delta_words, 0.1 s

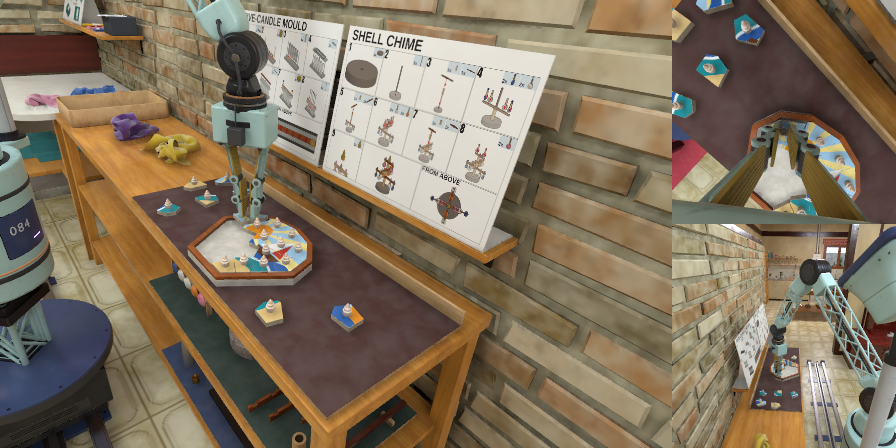R -176 454 887, 0 100 0, 98 0 -22, 15. Base. Camera 522, 3 48 88, 100 -7 0

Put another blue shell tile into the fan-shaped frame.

R down 5 away 1 tipaway 0 close 15 B500500500
